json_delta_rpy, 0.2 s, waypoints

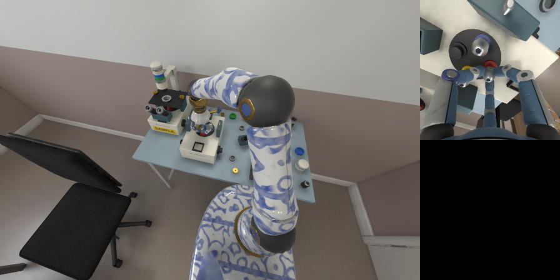R 454 289 139, 4 -3 -100, -100 6 -4, 17, tips 0 -18 144, 13 8 143, -14 8 144. Base. Camera 9 164 716, 55 11 -83, 19 -98 0

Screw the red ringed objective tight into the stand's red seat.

{"arm": {"position": {"x": 0.1, "y": -1.0, "z": -4.3}, "rotation": {"roll": -0.1, "pitch": 0.4, "yaw": -1.8}, "grip": 0.02, "thumb": {"thumb_x": 0.0, "thumb_y": 19.2, "thumb_z": -10.4}, "index": {"index_x": -22.7, "index_y": -13.2, "index_z": -14.8}, "middle": {"middle_x": 24.6, "middle_y": -13.7, "middle_z": -17.2}}, "base": {"forward": 0.0, "left": 0.1, "turn_left": 0.0}}
